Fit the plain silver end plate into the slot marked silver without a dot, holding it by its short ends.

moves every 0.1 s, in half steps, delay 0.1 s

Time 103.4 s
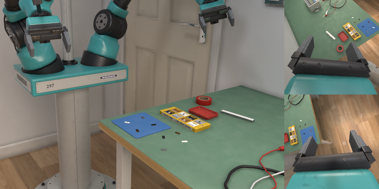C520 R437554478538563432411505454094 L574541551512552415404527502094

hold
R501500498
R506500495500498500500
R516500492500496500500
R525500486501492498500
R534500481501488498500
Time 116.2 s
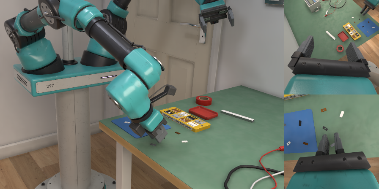C520 R518609455547579539564500423010 L574541551512552415404527502094

R501512506502494501500
R500508500
R500504500
hold
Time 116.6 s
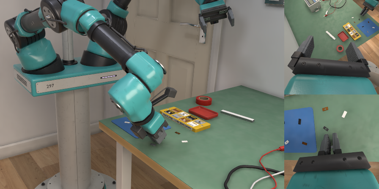C520 R518611456546579541566501425010 L574541551512552415404527503094

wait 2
R500502500
R500504500
R500506500
R500506500
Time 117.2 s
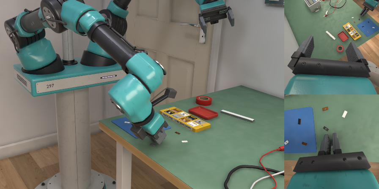C520 R518611456546579541566501425010 L574541551512552415404527502094

R500506500
R500500500
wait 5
R500502500498500499500
hold
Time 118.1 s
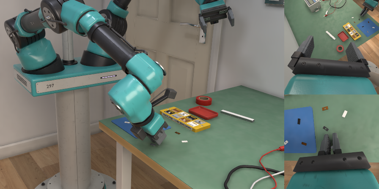C520 R518611456546579541566500425010 L574541551512552415404527502094

R497502498
R492502494
R490502490500502500500
R488502489
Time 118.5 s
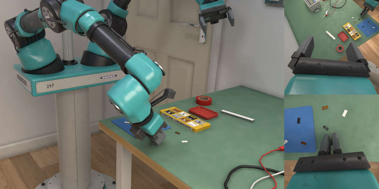C520 R517611455546579540566500425010 L574541551512552415404527502094

R490502490500504500500 L500500500
R490502490500504500500
R492502491500504500500
R490502493
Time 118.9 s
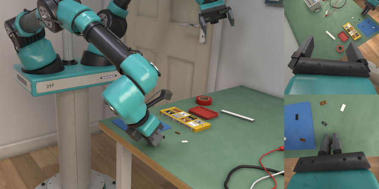C520 R515611453548579539564500423010 L574541551512552415404527502094

R489502492500504500500
R489502492
R490502493499504502500
R492502491
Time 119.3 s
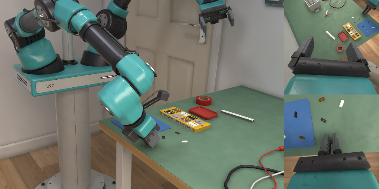C520 R512611451549579538562500421010 L574541551512552415404527503094

R492502491500502500500
R493502492500502500500
R492502494500504500500
R494502495
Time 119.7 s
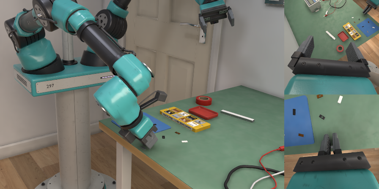C520 R511611450549579537560499420010 L574541551512552415404527502094

R492502494
R492502494
hold
hold
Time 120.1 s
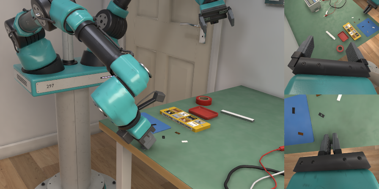C520 R510611449550579536560499420010 L574541551512552415404527503094

hold
L500500500
R502502501
hold
R502502501500502500500
hold
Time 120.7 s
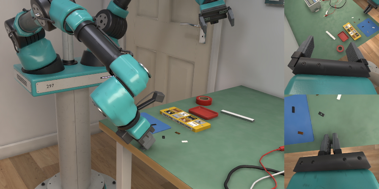C520 R510611449550579536560499420010 L574541551512552415404527502094

hold
hold
hold
R500502500
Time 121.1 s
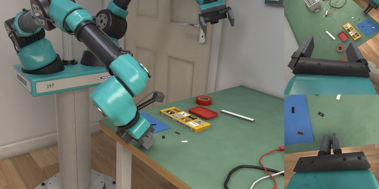C520 R510611449550579536559499419010 L574541551512552415404527502094

hold
R498502499
R497500498
R495500496
R497500498
R497500498
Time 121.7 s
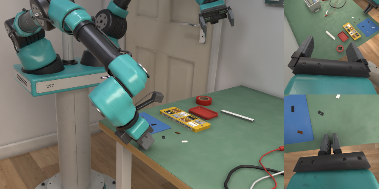C520 R509611448550579536559499419010 L574541551512552415404527503094

R497500498
R497500498
hold
R498500499
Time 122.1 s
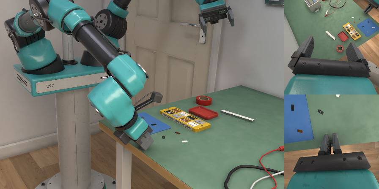C520 R508611448550579536559500419010 L574541551512552415404527502094

R498500499
hold
hold
hold
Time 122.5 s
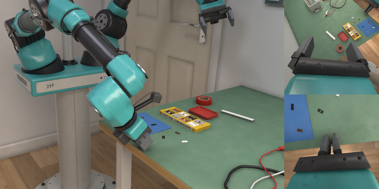C520 R508611447550579536559500419010 L574541551512552415404527502094

hold
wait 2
R498500499
hold
hold
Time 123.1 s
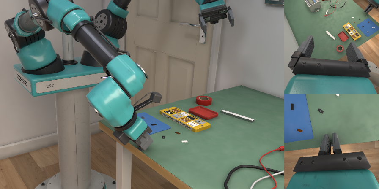C520 R508611447550579536559499419010 L574541551512552415404527502094

hold
hold
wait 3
R503496502
R505490504501500498518
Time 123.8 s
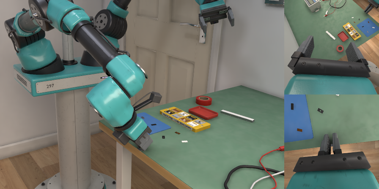C520 R508611447550579536559500419010 L574541551512552415404527503094

R500486500505500494500
R494484495510500487500
R489488492514500481500
R486492489518500476500
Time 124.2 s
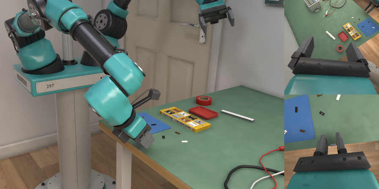C520 R507608447555573540559500419028 L574541551512552415404527503094

R484498488520500473500
R484498488522500471500
R486500489522502471500
R489502492519502472500
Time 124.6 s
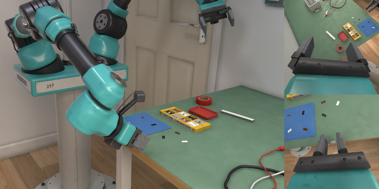C520 R504608445568554549559500419028 L574541551512552415404527503094

R490510493519500472500
R494514495522500471500
R497520498522500471500
R498524499520500473500
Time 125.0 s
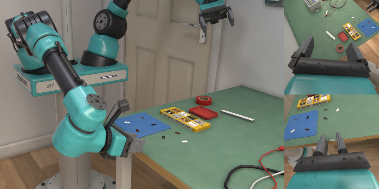C520 R502610443578531555558500419028 L574541551512552415404527502094

R498524499520500473500
R498524499520500473500
R500520500517500478500
R500514500512500484500
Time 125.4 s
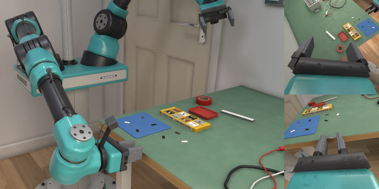C520 R502615443581507558558500419028 L574541551512552415404527502094

R500506500
R500504500502500497500
hold
R500502500
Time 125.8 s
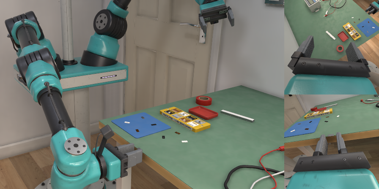C520 R502616443581500558558500419028 L574541551512552415404527502094

hold
hold
R500500500500500500496
R500500503
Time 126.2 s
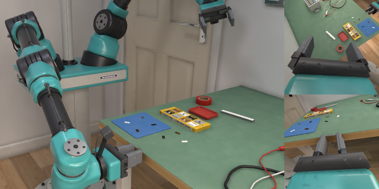C520 R502616443581500558558500419024 L574541551512552415404527502094

R504500505
R505500504
R505502504
R505500504
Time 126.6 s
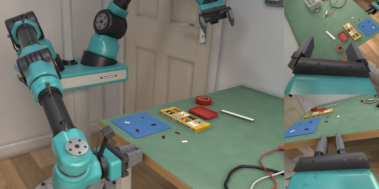C520 R503616444581500558558500419024 L574541551512552415404527503094

hold
R503498502
R503500502
R503500502
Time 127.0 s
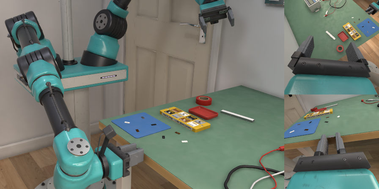C520 R503616444581500558558500419024 L574541551512552415404527503094

R500500500
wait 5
R500500500500500500497
hold
R500500500500500500497
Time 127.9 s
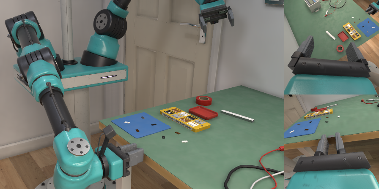C520 R503616444581500558558500419021 L574541551512552415404527502094

hold
R500500500500500500497
hold
hold
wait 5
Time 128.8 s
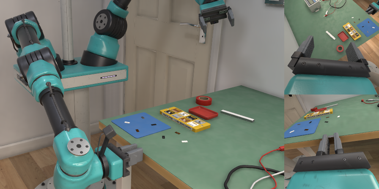C520 R503616444581500558558500419017 L574541551512552415404527503094

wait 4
R498488499500500500493
R498474499
R497454498
R499442502499500502500
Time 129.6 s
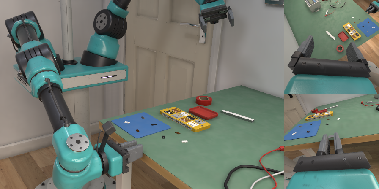C520 R503611444581500558558500419016 L574541551512552415404527503094

R504442511495500506500
R510458523492500514500
R513474530486500522500
R516486535480500527500
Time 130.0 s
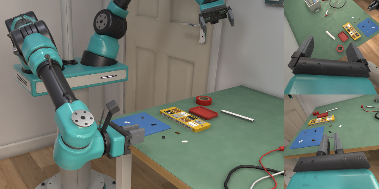C520 R505601448581511558558500418016 L574541551512552415404527503094

R519492542477500530500
R522494544479500532500
R522496544479500532500
R520496543478500529500
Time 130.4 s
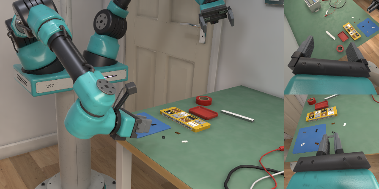C520 R509600457575538553558500418016 L574541551512552415404527503094

R521496546477500530500
R521496546479500532500
R524494545479500532500
R522496544477500530500
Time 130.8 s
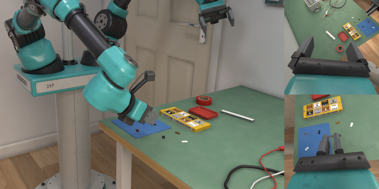C520 R514599467564562545557500418016 L574541551512552415404527503094

R524496545477500530500
R524494545480502530500
R524496545480502530500
R522496544477500530500
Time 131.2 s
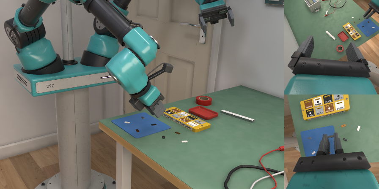C520 R519598477548581534557500418016 L574541551512552415404527503094

R524496545477500530500
R524496545477500530500
R523500542479500532500
R523504540480502530500
